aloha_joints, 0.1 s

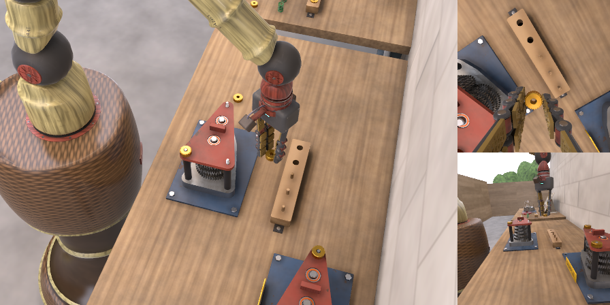R joints 19 8 28 98 1 44 -60, 531 -170 1027, 2 1 -100, 65 -76 1, 26. Torso joints 261. Camera 385 -898 2018, 4 59 -80, 100 -6 0
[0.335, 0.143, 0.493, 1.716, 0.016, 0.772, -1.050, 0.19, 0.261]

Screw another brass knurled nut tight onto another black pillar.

[0.362, 0.024, 0.514, 1.841, 0.008, 0.755, -1.333, 0.14, 0.261]
